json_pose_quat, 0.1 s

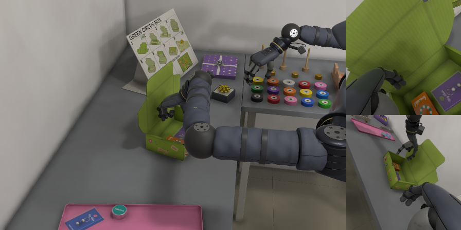R 450 -299 168, 14 10 -99, 56 82 16, 62, tips 15 8 124, 24 85 126, 7 86 126, -10 40 67, -21 39 60. L 626 49 118, 1 0 -100, -100 4 -1, 71, tips 15 -4 124, 24 -89 125, 6 -90 126, -10 -40 66, -21 -39 59. Base. Camera -9 1173 962, 42 -73 -54, -87 -50 1
{"right": {"position": [0.450, -0.299, 0.168], "rotation": [0.050, 0.296, 0.951, 0.070], "gripper": 0.062, "thumb": [0.015, 0.008, 0.124], "index": [0.024, 0.085, 0.126], "middle": [0.007, 0.086, 0.126], "ring": [-0.010, 0.040, 0.067], "little": [-0.021, 0.039, 0.060]}, "left": {"position": [0.626, 0.049, 0.118], "rotation": [0.002, -0.694, 0.720, -0.002], "gripper": 0.071, "thumb": [0.015, -0.004, 0.124], "index": [0.024, -0.089, 0.125], "middle": [0.006, -0.090, 0.126], "ring": [-0.010, -0.040, 0.066], "little": [-0.021, -0.039, 0.059]}, "base": [0.000, 0.000, 0.000]}

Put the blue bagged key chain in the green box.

{"right": {"position": [0.450, -0.300, 0.168], "gripper": 0.063, "index": [0.024, 0.086, 0.126], "middle": [0.006, 0.085, 0.126], "ring": [-0.009, 0.040, 0.067]}, "left": {"position": [0.623, 0.114, 0.116], "rotation": [-0.001, -0.678, 0.735, 0.003], "middle": [0.007, -0.090, 0.126]}}
